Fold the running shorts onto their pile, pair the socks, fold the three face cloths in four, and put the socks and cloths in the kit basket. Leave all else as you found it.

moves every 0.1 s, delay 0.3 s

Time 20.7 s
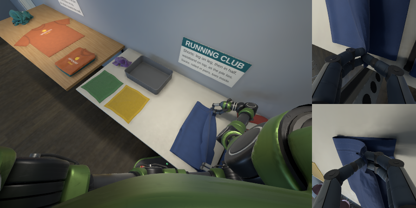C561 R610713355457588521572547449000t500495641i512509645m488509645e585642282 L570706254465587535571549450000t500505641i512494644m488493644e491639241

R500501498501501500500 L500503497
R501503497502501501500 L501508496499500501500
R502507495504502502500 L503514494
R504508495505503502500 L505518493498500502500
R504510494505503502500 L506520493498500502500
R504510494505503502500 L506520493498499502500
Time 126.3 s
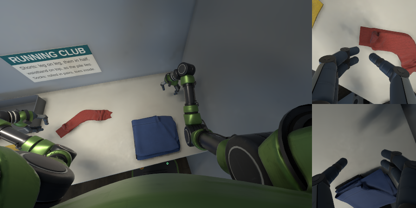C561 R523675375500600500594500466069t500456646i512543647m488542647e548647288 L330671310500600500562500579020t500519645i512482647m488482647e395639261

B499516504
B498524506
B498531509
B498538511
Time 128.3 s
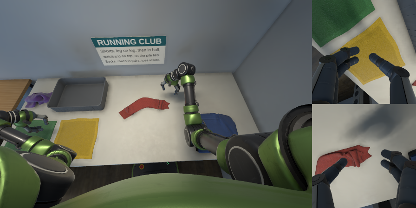C561 R524675375500600500594500466069t500456646i512543647m488542647e552647288 L331671310500600500561500579020t500519645i512482647m488482647e399639262

B499522506
B499514504
B500506502
hold
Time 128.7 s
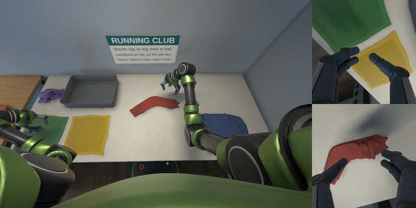C561 R524675376500600500594500466069t500456646i512543647m488542647e549647288 L331671310500600500561500579020t500519645i512482647m488482647e397639261

hold
hold
hold
hold
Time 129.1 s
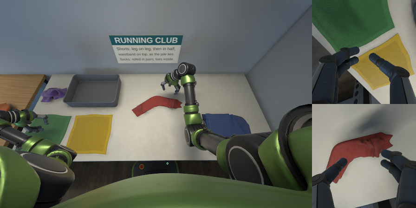C561 R524675376500600500594500466069t500456646i512543647m488542647e549647288 L331671310500600500562500579020t500519645i512482647m488482647e396639261

R504503496500499500500i500499500
R509508494500497500500i500499500
R515515491500495499500t500505500i500496500m500496500
R517519489500494499500t500503500i500497500m500497500
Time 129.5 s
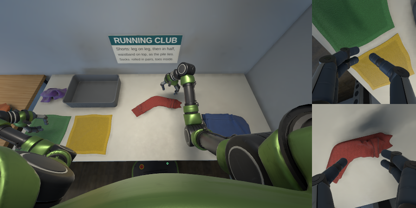C561 R523675375500600500594500466069t500456646i512543647m488542647e548647288 L330671310500600500561500579020t500519645i512482647m488482647e395639261

R518523488500493499500t500508499i500494499m500494499
R516524488500493499500t500501500i500498500m500498500
R515525489499494499500
R514526490499495499500t500499500
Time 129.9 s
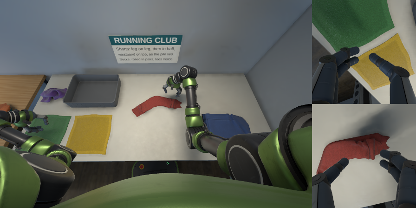C561 R528681372501600500596499471063t500459646i512540647m488540647e549648285 L330671310500600500561500579020t500519645i512482647m488482647e395639261

R512527492500496499500
R510529493500497499500
R508530495
R505529496
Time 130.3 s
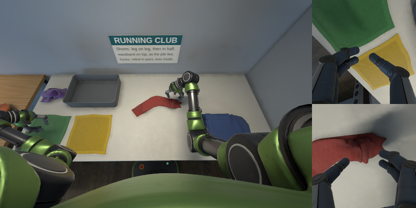C561 R533690369502600500598498479060t500461645i512538647m488538647e551649281 L330671310500600500561500579020t500519645i512482647m488482647e395639261

R503527497
R502525497
R502520498
R502515498
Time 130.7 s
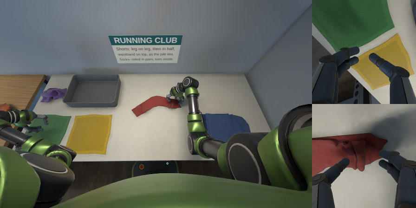C561 R535701367503600499598497481060t500461645i512538647m488538647e551650278 L330671310500600500561500579020t500519645i512482647m488482647e395639261

R501508499
hold
R501502499
hold
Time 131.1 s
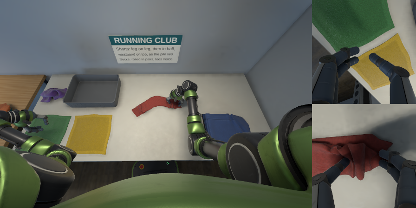C561 R535708367503600499598497480060t500461645i512538647m488538647e552650277 L330671310500600500561500579020t500519645i512482647m488482647e395639261

Rt500499501
Rt500500501
R500502499t500507499i500494499m500494499
Rt500516497i500487498m500487498
R499502500t500528492i500479495m500478495
R499501500t500531490i500476494m500476494
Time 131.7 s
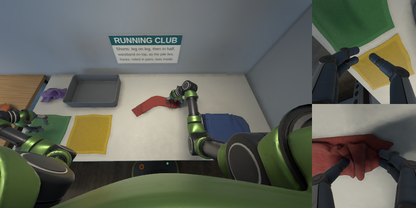C561 R535708367502600500598498481060t500462645i512538647m488538647e552650278 L330671310500600500561500579020t500519645i512482647m488482647e395639261

R498500500t500520494i500483496m500483496
R498499500t500507499i500491499m500491499
R498499499t500496504i500500502m500501502
R498500499t500488505i500507503m500507503
